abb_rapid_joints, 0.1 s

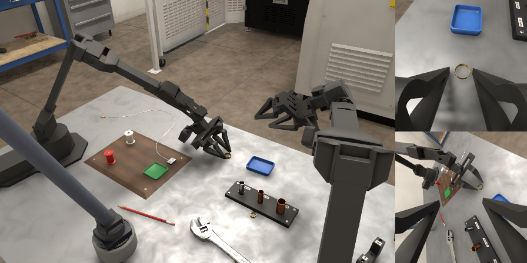R joints 25 30 70 55 81 139, 450 -103 185, -29 76 -59, 71 -23 -66, 66. L joints 43 34 92 52 25 107, 435 28 12, 20 -63 -75, -96 -29 -1, 35. Camera -173 -497 679, 55 59 -58, 71 -71 -5
T_ROB_R: MoveAbsJ [25.3,30.1,70.1,55.0,80.7,138.5], vmax, fine, tool0;
T_ROB_R: g_MoveTo 66.0;
T_ROB_L: MoveAbsJ [43.1,34.2,92.3,51.6,24.7,107.3], vmax, fine, tool0;
T_ROB_L: g_MoveTo 35.2;

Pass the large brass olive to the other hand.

T_ROB_R: g_MoveTo 65.9;
T_ROB_L: MoveAbsJ [43.1,34.3,92.3,52.5,24.4,106.5], vmax, fine, tool0;
